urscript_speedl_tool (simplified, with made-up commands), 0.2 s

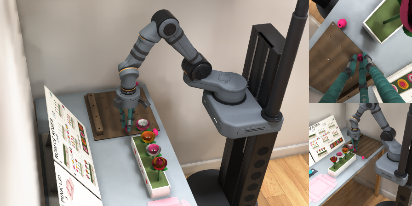R -60 1286 1411, 0 100 1, 27 1 -96, 22. Base. Camera 1332, 3 63 77, 100 -5 0

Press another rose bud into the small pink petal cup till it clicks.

speedl(in_tool([-0.001, -0.001, -0.172, 0.00, 0.00, 0.00]), a=5)
rq_move(222)
set_base([0.000, 0.000, 0.00])
